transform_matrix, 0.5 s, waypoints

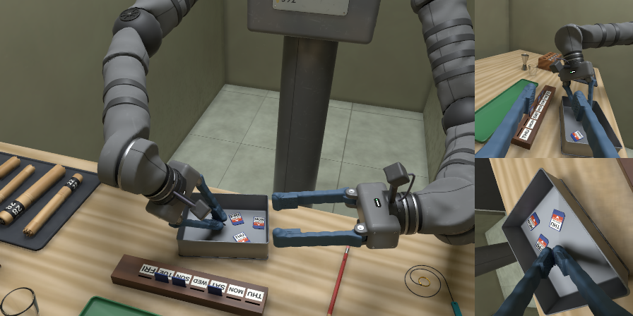R 574 -74 30, -44 38 -82, 83 -18 -53, 1. L 655 69 159, 25 -96 -12, -97 -25 0, 60. Camera 1090 134 613, -75 -24 -61, -30 95 0
right matrix: 0.348 0.828 -0.439 0.574 0.908 -0.182 0.377 -0.074 0.233 -0.530 -0.816 0.030; gripper: 0.001
left matrix: 0.033 -0.968 0.249 0.655 -0.116 -0.251 -0.961 0.069 0.993 0.003 -0.120 0.159; gripper: 0.060

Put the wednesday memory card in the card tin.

right matrix: 0.348 0.829 -0.438 0.574 0.909 -0.184 0.374 -0.074 0.229 -0.528 -0.818 0.030; gripper: 0.022
left matrix: 0.033 -0.968 0.250 0.655 -0.115 -0.252 -0.961 0.069 0.993 0.003 -0.120 0.159
